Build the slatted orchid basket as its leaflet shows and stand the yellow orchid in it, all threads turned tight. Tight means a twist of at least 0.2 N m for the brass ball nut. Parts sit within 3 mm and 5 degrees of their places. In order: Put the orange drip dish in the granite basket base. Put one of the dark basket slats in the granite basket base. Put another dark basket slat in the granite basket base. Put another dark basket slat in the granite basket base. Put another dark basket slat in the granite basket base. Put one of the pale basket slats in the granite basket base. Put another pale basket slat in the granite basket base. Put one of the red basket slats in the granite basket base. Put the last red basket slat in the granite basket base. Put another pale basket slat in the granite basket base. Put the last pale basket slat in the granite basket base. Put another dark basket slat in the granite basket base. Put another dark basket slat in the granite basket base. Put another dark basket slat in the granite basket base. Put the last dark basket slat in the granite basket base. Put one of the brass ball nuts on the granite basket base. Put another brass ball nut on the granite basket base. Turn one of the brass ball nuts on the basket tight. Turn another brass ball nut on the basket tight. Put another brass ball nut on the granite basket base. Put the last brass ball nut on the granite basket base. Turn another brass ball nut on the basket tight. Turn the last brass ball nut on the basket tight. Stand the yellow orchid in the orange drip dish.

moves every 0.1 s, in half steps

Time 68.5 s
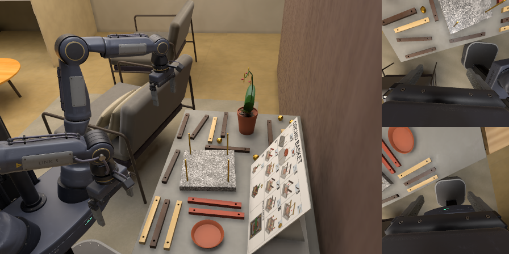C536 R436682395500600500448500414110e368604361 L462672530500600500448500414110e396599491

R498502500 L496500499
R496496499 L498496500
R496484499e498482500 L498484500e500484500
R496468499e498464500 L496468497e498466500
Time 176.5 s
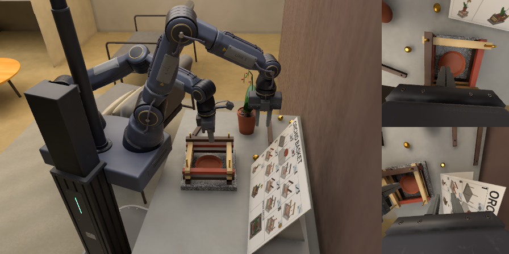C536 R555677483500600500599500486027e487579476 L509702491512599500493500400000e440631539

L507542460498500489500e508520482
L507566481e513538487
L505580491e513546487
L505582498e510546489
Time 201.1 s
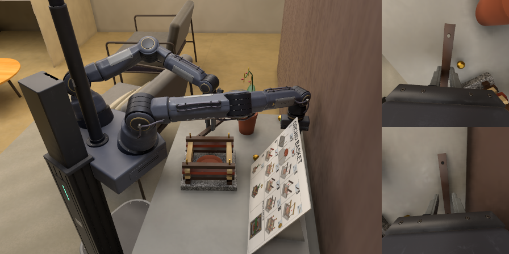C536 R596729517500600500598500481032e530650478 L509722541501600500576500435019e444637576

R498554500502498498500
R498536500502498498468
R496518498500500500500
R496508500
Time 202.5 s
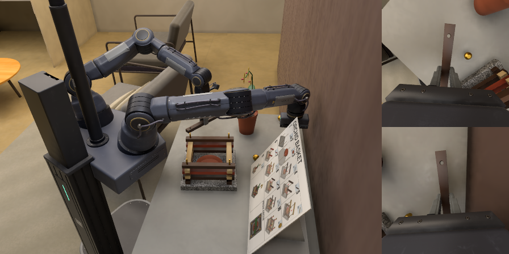C536 R594722517500600500598500481019e530647476 L499713545501600500559499419019e438630583

R462384510e485424471 L417430531500560502500
R455382512e481420477 L413428531500562502500
R453380512e477420483 L413426531500564502500e428454555
R453382512e474426487 L421434529500558502500e432464545
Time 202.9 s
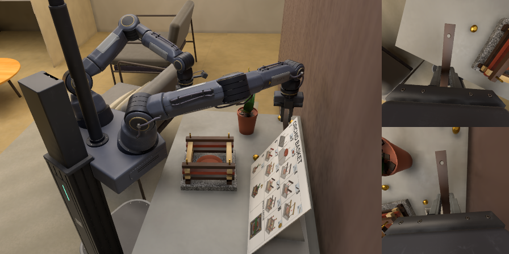C536 R585696520501600500598499481019e526630470 L482698551501600500517500402019e423618596

R453382512e472430493 L433444523500550502500e441470534
R453382514e470436497 L451462516500534502500e457478522
R453386512e470442503 L468478511502518502500e474486511
R460396510e472450505 L484490505
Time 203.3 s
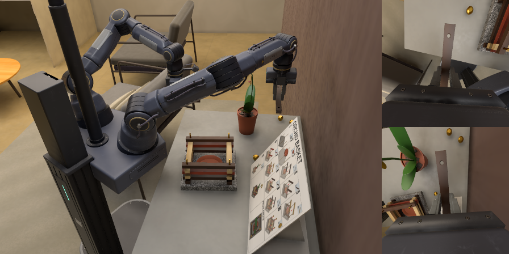C536 R576671522501600500598499481019e519615468 L473690555500600500496500400019e413613601

R464412511e478460507 L494496500500502500500
R474436509e484472507
R482462505e492486508
R490484500
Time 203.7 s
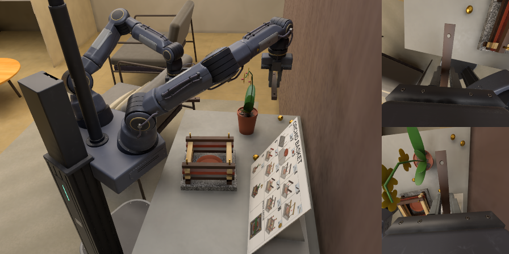C536 R572659524500600500598500481019e516609469 L473690555500600500495500400019e413613601

R494494500
hold
hold
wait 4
R496502500
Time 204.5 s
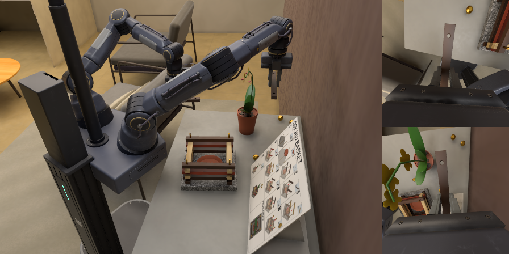C536 R572659524500600500598500481019e515609469 L473690554500600500496500400019e413613601

hold
hold
hold
B500500498
B501501492
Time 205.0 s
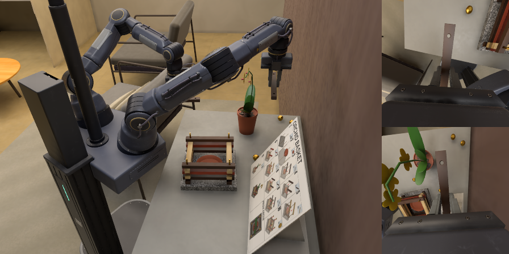C536 R572659523500600500598500481019e515609469 L473690554500600500495500400019e413613601

B502502484
B503502475
B504503467
R498500498 L498502498 B505504459
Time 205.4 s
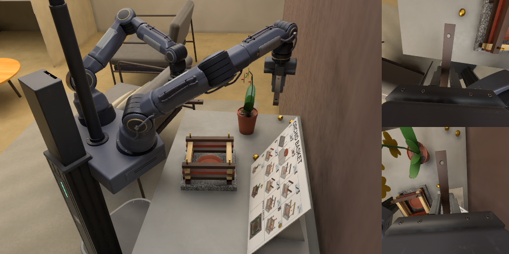C536 R573659511500600500596500473019e513609462 L477690550500600500487500401019e420613602

B506504451
B507505445
B508506438
B509506432
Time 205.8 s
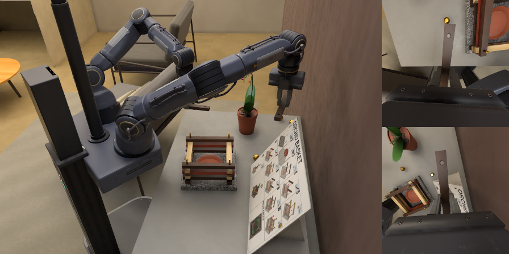C536 R573659488500600500591500459019e506609448 L484690541500600500473500404019e437613600

B510506428
B510506424
B510506422
B510507417
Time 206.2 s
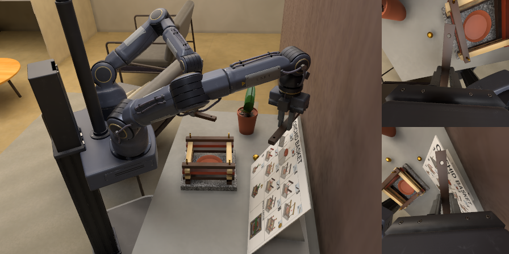C536 R565659450500600500578500438019e492609430 L492690523500600500449500414019e458613594

B511508415
B511507416
B511507418
B511507416
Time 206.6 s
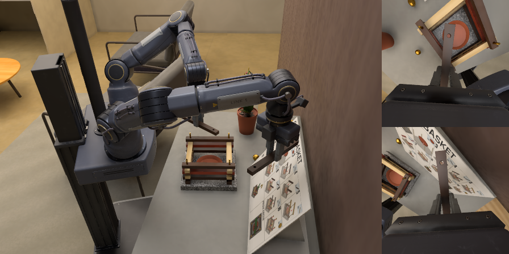C536 R548659415500600500560500420019e473609414 L496690504500600500429500429019e481613581

B510507419
B510506423
B510506425
B509506432
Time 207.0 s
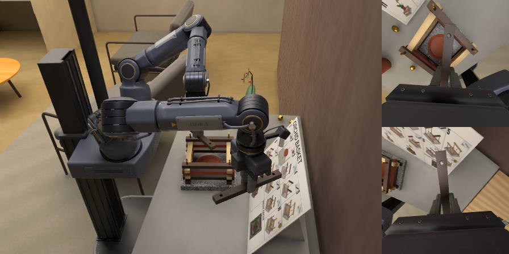C536 R526659388500600500541500409019e451609404 L495690487500600500415500447019e498613565

B507506437
B507505442
B506504451
B506504457
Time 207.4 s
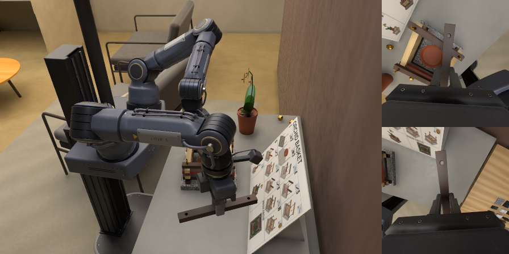C536 R506659372500600500525500403019e434609400 L492690475500600500408500461019e508613550

B504504465
B503503473
B502501482
B502501489
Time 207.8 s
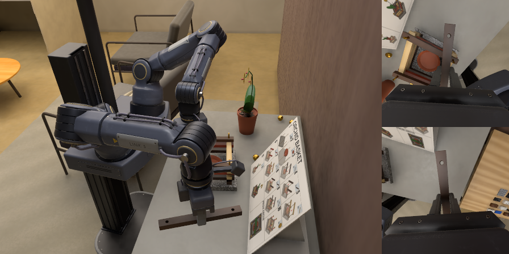C536 R497659367500600500518500402019e426609399 L490690470500600500405500468019e512613543

hold
hold
hold
hold
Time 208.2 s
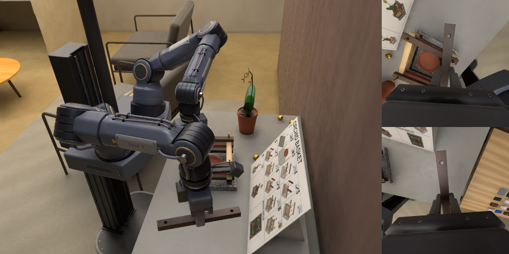C536 R496659366500600500518500402019e425609399 L490690470500600500405500469019e512613542

L499504513500504500500
L499508523500512500500
L499514543500524500500
L499520558500534500500
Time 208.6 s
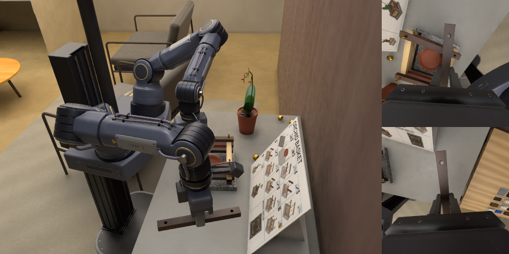C536 R497659366500600500518500402019e425609399 L490692476500600500402500481019e513613546

L498522565500538500500
L499524563500538500500e515510552
L498524545500530500500
L499520523502518501500
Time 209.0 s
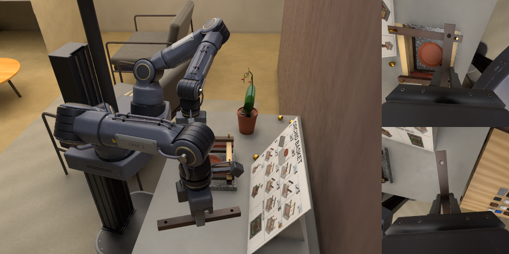C536 R497659366500600500518500402019e425609399 L490697487500600500400500505019e516615556

L498512510
hold
hold
L499500502498500499500
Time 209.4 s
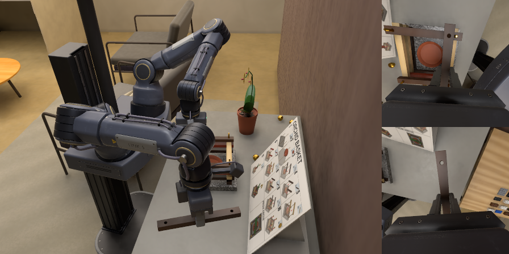C536 R497659366500600500518500402019e425609399 L490698487500600500400500507019e516615556

hold
hold
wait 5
L488504503
L476504505502500501500
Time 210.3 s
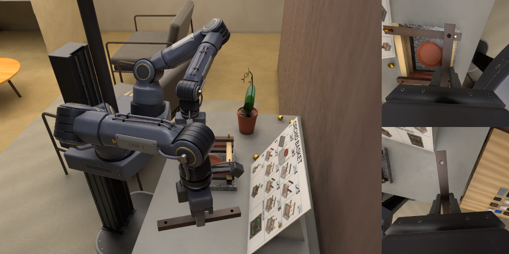C536 R497659366500600500518500402019e425609399 L488698487500600500400500507019e516615556

L474506504
L481508503
L490510502
L497510503
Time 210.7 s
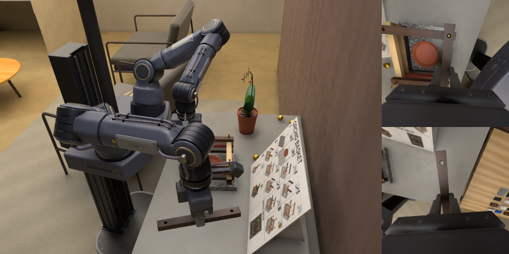C536 R497659366500600500518500402019e425609399 L485699487500600501400500507019e516615554

L498512504
R498500504 L498514504
hold
L499504502
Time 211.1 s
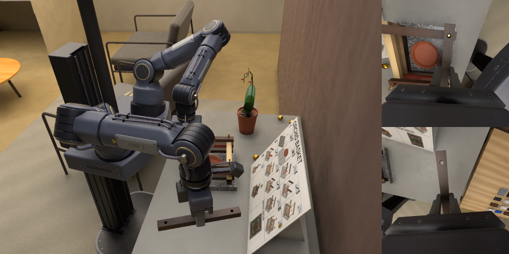C536 R497659366500600500518500402019e425609399 L485701487500600501400500507019e516616553

hold
hold
R500502511 L499522502
R500504520 L499538502500500500510e510522491
R505508535500494500500 L499532502500500500508
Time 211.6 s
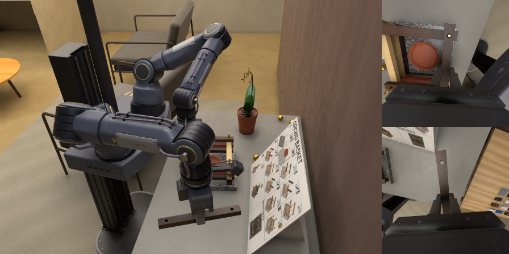C536 R497660369500600500518500402019e425608400 L485706487499600501400499507019e517618552

R507514549500486500500
R511518566500480500500 L498504504
R513522582500476500500
R516524590500472500500e498494504
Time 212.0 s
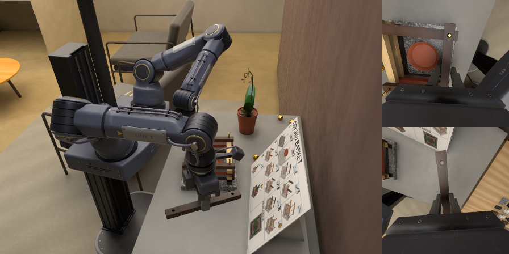C536 R500664383500600499533499406019e423606401 L485707487500600501400500507027e518619551

R516526594500470500500 L499498502
R516526594500470500500 L499488502
R516526596503470499500 L499472502
R517526597503468499500 L506452502
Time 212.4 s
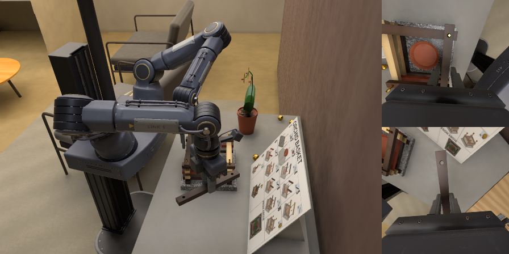C536 R503670403500600500553500415019e425604402 L485703487500600501400500507027e517617552

R516526594500468500500e528508501 L518434503e488472534
R517526597500470500500e532512501 L550426506e490476548
R516526594500472500500e536512502 L579428510e492482553
R517526592500470500500 L597434511500498500500e496488550
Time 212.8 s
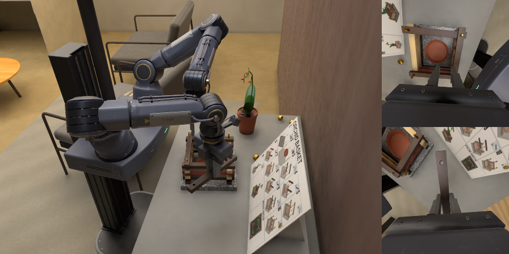C536 R507675423500600500571500430019e431606403 L498687488500600501400500507027e515612561

R516526594500470500500 L609442514e499496543
R517526592500470500500 L615452516e501502533
R516526594500470500500 L619458521e502506525
R515526591500470500500 L618466524500498500500e504510517
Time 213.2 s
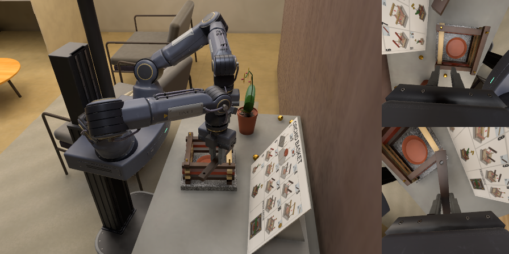C536 R511681442500600499585500447019e442610405 L523676492499600500400499506027e515613569

R514526593503470499500 L621472528e506512511
R515526591501470498500 L620482536e508516508
R515528591500470500500 L616490545e509518508
R516530594500470500500 L612504559499498497500e511524515
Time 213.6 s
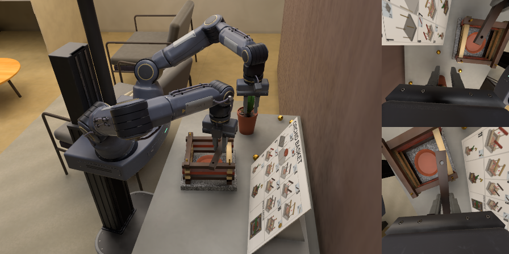C536 R515686462500600500595500468019e456614410 L549672500499600500400499505027e517616571

R516528590500472500500 L601518569e510524522
R514532589501472498500 L592530585e509526530
R515532582501472498500 L582536594e506526537
R511532566500478500500 L570538600501498498500e503526543
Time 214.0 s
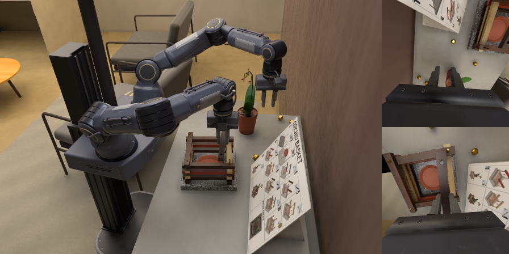C536 R519693480500600500599500488019e469620419 L568678518499600500400499504027e519622578

R507530549500484500500 L564538604e502524542
R503526529 L559536606e498522540
R501520513501496498500 L556534609e499524537
L553536605e499528532
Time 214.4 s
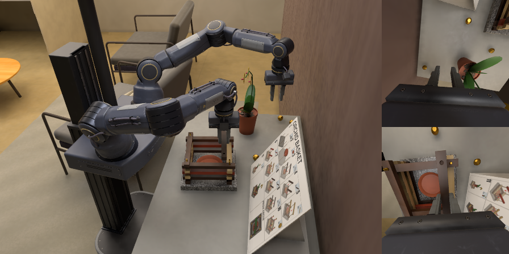C536 R520698485500600500600500494019e475623423 L581686542499600500400499503027e519627587

L552542607501498498500e502532527
L550550602e505538519
L548562601
L541580587500498500500
